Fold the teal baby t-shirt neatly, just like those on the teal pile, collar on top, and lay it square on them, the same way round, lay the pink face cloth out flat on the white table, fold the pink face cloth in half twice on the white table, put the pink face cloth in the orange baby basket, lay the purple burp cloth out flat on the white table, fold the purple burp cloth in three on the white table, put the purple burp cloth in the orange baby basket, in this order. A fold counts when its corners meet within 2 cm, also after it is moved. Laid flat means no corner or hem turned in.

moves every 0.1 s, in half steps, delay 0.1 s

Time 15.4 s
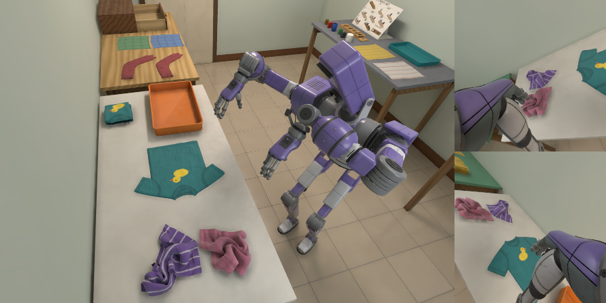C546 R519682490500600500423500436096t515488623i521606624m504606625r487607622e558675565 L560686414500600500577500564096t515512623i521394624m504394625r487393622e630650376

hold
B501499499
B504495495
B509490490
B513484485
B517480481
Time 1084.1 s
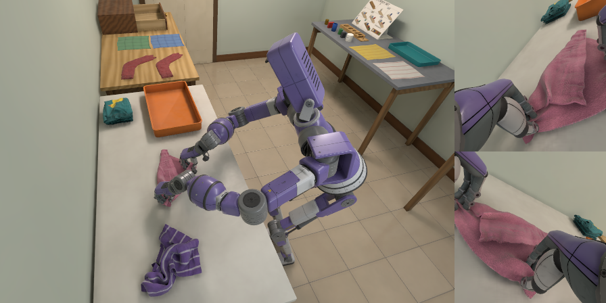C546 R472754467500600500402500518015t515530625i521559626m504561625r488556622e533720528 L453753420500600500594500465006t515466625i521445626m504444626r488443621e537692372

R500504500t500507500i500494500m500495500r500495500 Lt501489497i500507498m501504498r500507500
R500506500t500507500i500492499m500494500r500495500 L502508497t503475491i499514494m501507496r500508500
Rt500508500i500492498m500494500r500495500 Lt504463484i498519491m501510494
Rt500504499m500494499 Lt505463482i498520490
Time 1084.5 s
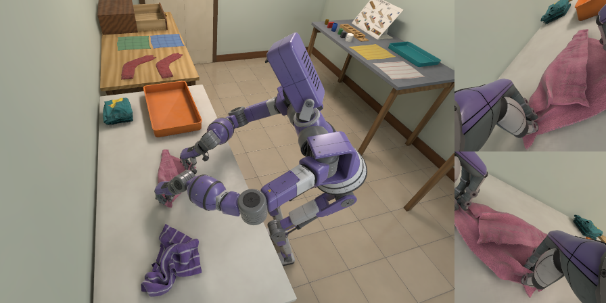C546 R471754467500600500402500518006t515533626i522553626m504555626r488550622e533720528 L453753420500600500594500465001t515464625i521450626m504447626r488451622e537692372

Rt500508498i499496499m500497499
R503506499t501521493i498489496m501493497 L501508498
Rt503533487i497483493m501490495
Rt505541480i497478489m501488493
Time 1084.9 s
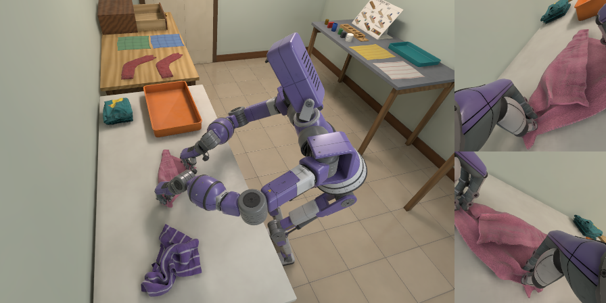C546 R472753467500600500402500518003t515534626i521551626m504554626r488547622e532720528 L453754420500600500594500465000t514461624i521448626m504447625r488452621e537692372

hold
Ri494479490
Rt504539481
hold
Rt504540481i496478489m500488494
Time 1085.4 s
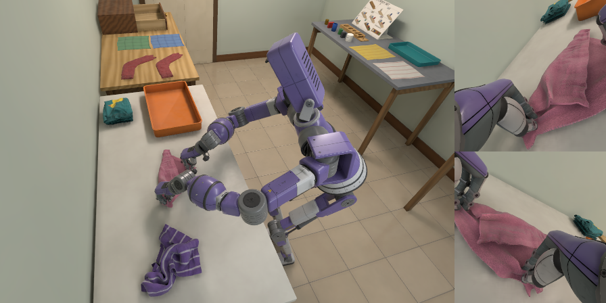C546 R472753467500600500402500518001t515536626i522551626m504553626r488547622e533720528 L453754420500600500594500465000t514461624i521448626m504447625r488452621e537692372

hold
hold
hold
hold
R499496502 L502500497500500500500
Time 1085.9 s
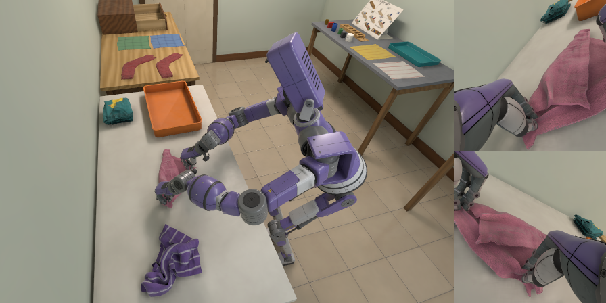C546 R472754467500600500402500518001t515536626i522551626m501553626r488547622e533720528 L453754420500600500594500465000t514461624i521448626m504447625r488452621e537692372

R499488502501502503500 L502490497
R499478502 L502480497501500503500
R499472502501500506500 L504472498502500504500
R497466501501500506500i496476488 L504468498501500506500
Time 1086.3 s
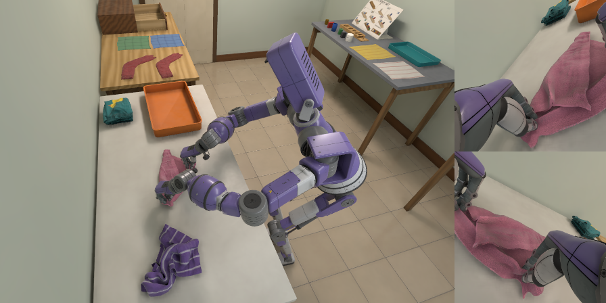C546 R472750467499600500402499518000t515537626i522552626m501552626r488547622e532719528 L453751420499600501593501464000t515461624i521448626m504447626r488453621e538691370

R496464502501500506500 L502464497503500507500
R496462502502500508500 L500462500503498507500
R495464504502500508500 L500462500503498507500
R492464505502498508500 L499462502502498508500
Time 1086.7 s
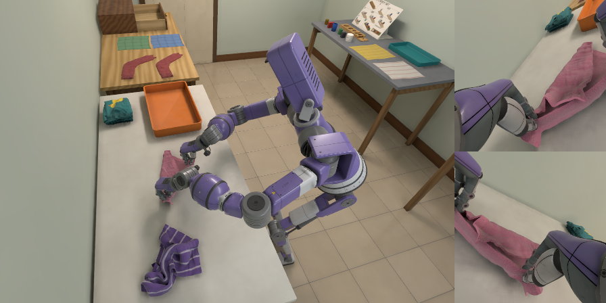C546 R471743467493600501402493518000t515537626i522552626m501552626r488547622e531717528 L453743420494600502594506465000t515461624i521448626m504447626r488453621e540689367

R488464504502496508500 L497464501503496509500
R487464506502496511500 L494466501503494509500
R485466505502496511500e492482512 L493466503503494509500e503486492
R485470505502494511500 L492470505503496509500m501511494
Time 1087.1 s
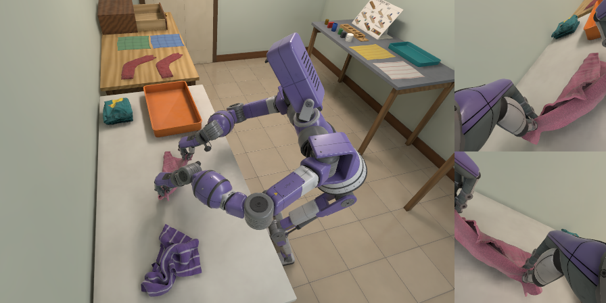C546 R468735469486599502402486516000t515537626i522552626m501552626r488547622e530715529 L452736420487599504594513468000t514461624i521448626m504447626r488453621e541687365

R487474506502494508500 L493474503503496509500
R490480505500496507500 L494480501503496507500
R492488505499496504500 L494486501501496506500
R494494501501498503500
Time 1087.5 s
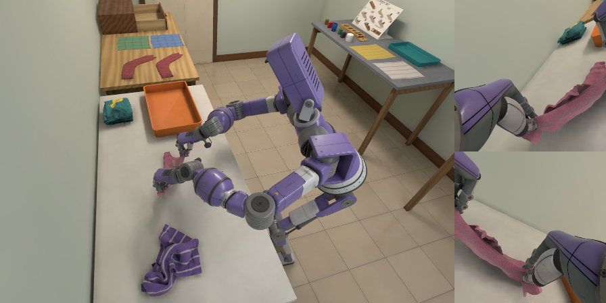C546 R465730470481598502403480512000t515537626i522552626m501552626r488547622e528712531 L451731421481598506594519471000t514461624i521447626m503447626r488453621e541685364

hold
hold
hold
hold
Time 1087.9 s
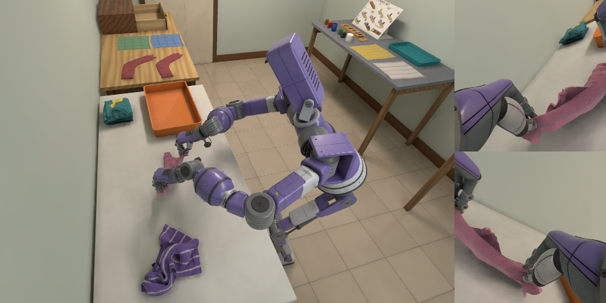C546 R465730470480598503403480511000t515537626i522552626m501552626r488547622e528711531 L450730421480598506594520472000t514461624i521447626m503447626r488453621e541685364

hold
hold
hold
hold
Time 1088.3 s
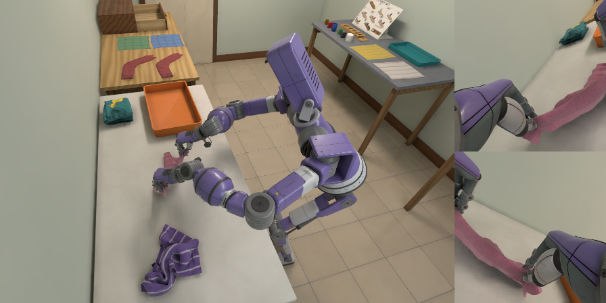C546 R465730470480598503403480511000t515537626i522552626m501552626r488547622e528711531 L451730421480598506594520472000t514461624i521447626m503447626r488453621e541685364

hold
hold
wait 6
R497494501501498503500 L500492500502498501500
R493486503499496504500 L498484499502498504500
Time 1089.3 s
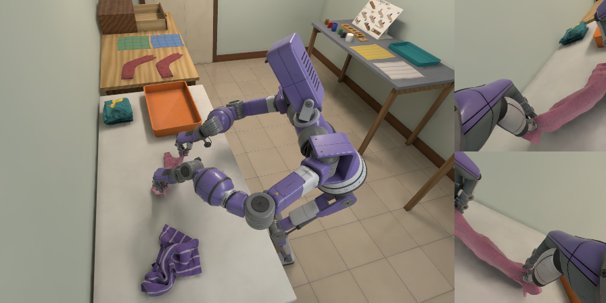C546 R465730470480598503403480511000t515537626i522552626m501552626r488547622e528711531 L451730421480598506594520472000t514461624i521447626m503447626r488453621e541685364

R491476503501494506500 L498476499501496506500
R486468503500492507500 L496470499501494506500
R481462504499492509500 L493460500502492508500
R478458505501490510500 L493456500503490509500
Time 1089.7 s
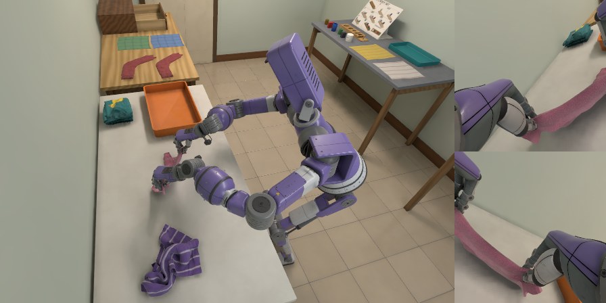C546 R463725470476597502403476508000t515537625i522553626m501552626r488547622e528710533 L450726421477597506594524475000t514461624i521447626m503447626r488453621e542684363

R478456505501490510500 L494456498502490511500
R476456504501490510500 L493456500502490511500e501486498
R475458505501490510500 L491458499502490508500e496480502
R474458507500492512500 L490458501502490508500
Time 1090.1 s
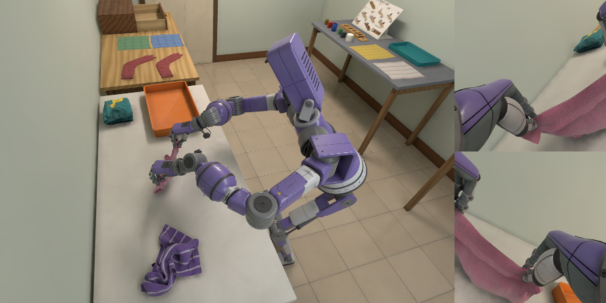C546 R458717471470595500405470501000t515537625i522553626m501552626r488547622e527706534 L448717420470595506593531482000t514461624i521447626m503447626r488453621e542682363

R475462505498492511500e496482509 L490462501501490510500
R473458504498492511500e496476509 L490456501501490510500
R472460503501492510500 L490460501501490510500
R471462505501492510500 L488462500501490510500
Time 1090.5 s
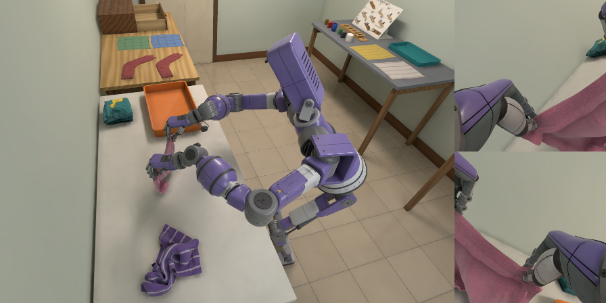C546 R452708472463593498407462495000t515538625i522553626m501552626r488547622e526702536 L446708421463593505592537489000t514461624i521447626m503447626r488453621e541679364

R471462505499492509500 L488464500501490510500
R471462505498492511500 L487462501501490510500
R468462505498494511500 L486462503501490510500
R468462505498494511500 L484462502499488509500
